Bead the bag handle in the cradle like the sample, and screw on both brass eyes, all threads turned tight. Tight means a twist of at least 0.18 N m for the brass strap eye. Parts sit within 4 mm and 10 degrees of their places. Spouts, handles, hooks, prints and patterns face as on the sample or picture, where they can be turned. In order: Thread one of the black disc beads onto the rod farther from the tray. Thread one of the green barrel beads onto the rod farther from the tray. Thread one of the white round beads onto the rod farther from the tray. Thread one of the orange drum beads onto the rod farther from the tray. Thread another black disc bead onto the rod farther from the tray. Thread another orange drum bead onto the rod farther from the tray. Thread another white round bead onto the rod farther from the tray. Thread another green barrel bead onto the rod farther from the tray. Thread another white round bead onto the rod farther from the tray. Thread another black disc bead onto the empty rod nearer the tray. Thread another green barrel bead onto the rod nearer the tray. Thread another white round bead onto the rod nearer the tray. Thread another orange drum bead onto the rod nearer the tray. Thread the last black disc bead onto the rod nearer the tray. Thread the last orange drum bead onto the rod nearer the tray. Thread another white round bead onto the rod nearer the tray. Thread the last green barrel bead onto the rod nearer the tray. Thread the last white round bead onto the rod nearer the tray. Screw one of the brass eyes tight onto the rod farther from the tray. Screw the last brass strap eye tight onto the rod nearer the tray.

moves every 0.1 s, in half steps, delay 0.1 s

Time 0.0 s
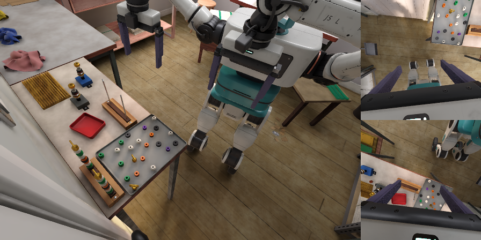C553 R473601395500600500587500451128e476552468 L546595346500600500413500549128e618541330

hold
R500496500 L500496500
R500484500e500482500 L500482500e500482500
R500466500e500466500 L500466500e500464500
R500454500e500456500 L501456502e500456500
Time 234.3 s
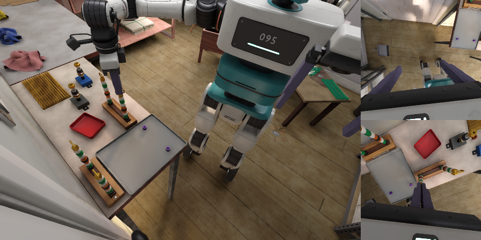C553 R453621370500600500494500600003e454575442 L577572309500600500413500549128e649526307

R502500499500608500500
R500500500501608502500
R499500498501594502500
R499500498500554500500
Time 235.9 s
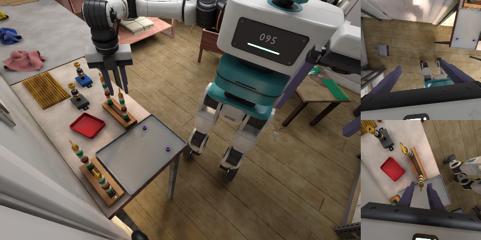C553 R453621370500600500597500525040e454575442 L577572309500600500413500549128e649526307

R500500500500456500500
R500500500500418500500
R500500500500402500500
R500500500500400500500
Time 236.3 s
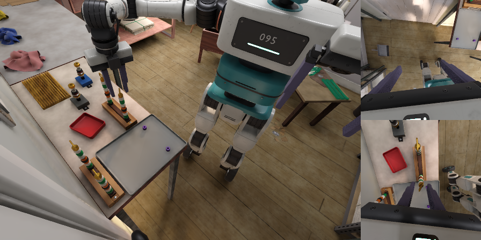C553 R453621370500600500572500570040e454575442 L577572309500600500413500549128e649526307

R500500500500400500500
R500500500498398501500
R500500500498398501500
R500500500500398500500
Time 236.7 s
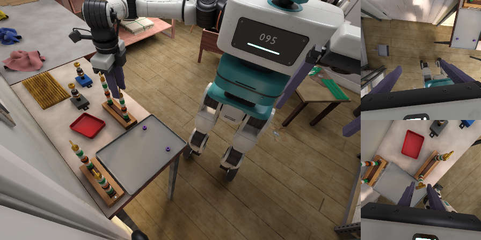C553 R453621370500600500502500600040e454575442 L577572309500600500413500549128e649526307

R500500500500398500500
R500500500500400500500
R500500500500400500500
R500500500500398500500
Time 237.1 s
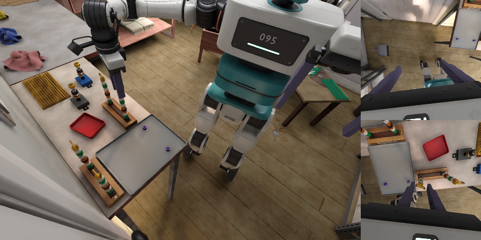C553 R453621370500600500432500573040e454576442 L577572309500600500413500549128e649526307

R500500500500398500500
R500500500500406500500
R500500500500442500500
R500500500500480500500
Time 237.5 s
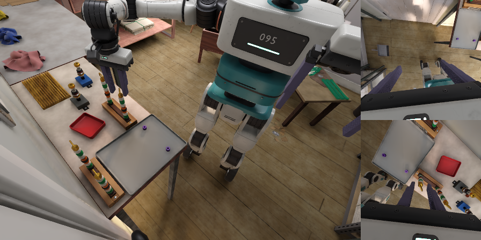C553 R453621370500600500402500518040e454576442 L577572309500600500413500549128e649526307

Re500490506
hold
hold
R500500500500500500460
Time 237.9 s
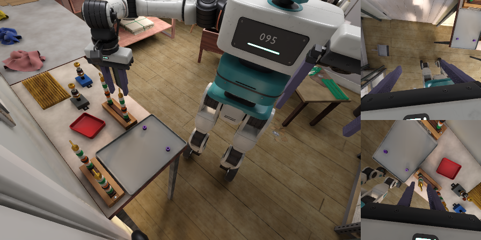C553 R453621370500600500401500516040e454575442 L577572309500600500413500549128e649526307

hold
hold
hold
hold
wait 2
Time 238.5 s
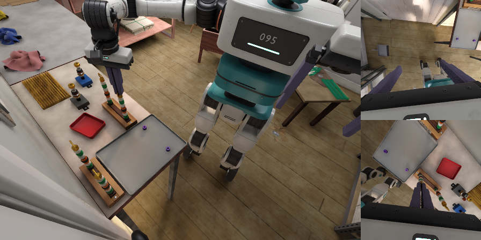C553 R453621370500600500401500516003e454575442 L577572309500600500413500549128e649526307

hold
R500500500500508500500
R500500500500542500500
R500500500500578500500
R499500498500596500500
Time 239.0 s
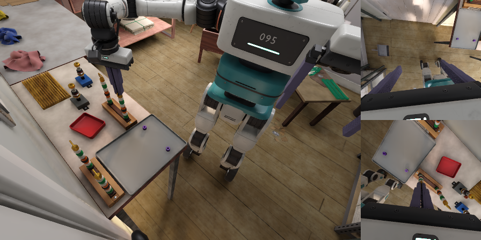C553 R453621370500600500407500536003e454575442 L577572309500600500413500549128e649526307

R499500498500600500500
R498500501498600501500
R498500501498600501500
R497500500498602501500
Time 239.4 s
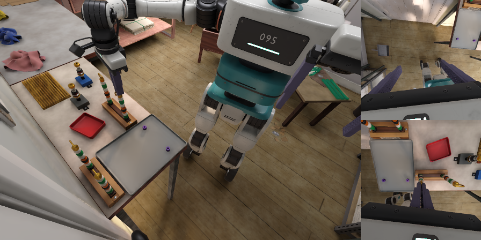C553 R453620370500600500453500588003e454575442 L577572309500600500413500549128e649526307

R497502500500598500500
R497502500500574500500
R497502503500550500500
R497502503500542500500
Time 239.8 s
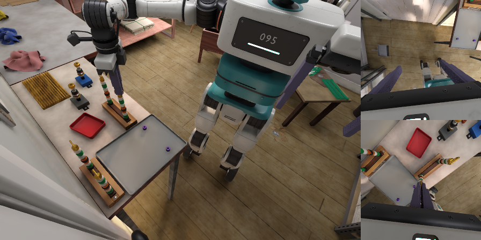C553 R453620370500600500509500600003e454575442 L577572309500600500413500549128e649526307

R497502503500540500500
R497502500500540500500
R497502500500540500500
R496502501498540501500
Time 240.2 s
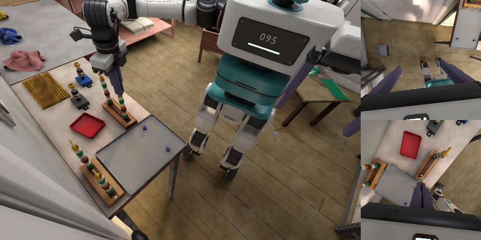C553 R453620370500600501534499594003e454576441 L577572309500600500413500549128e649526307

R497502503498540501500
R497502503500540500500
R496502501500540500500
R497502500500540500500
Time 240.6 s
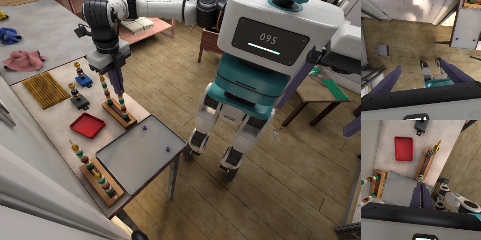C553 R453620370500600500555499583004e454576441 L577572309500600500413500549128e649526307

R496502501498538501500
R496502501498528501500
hold
hold
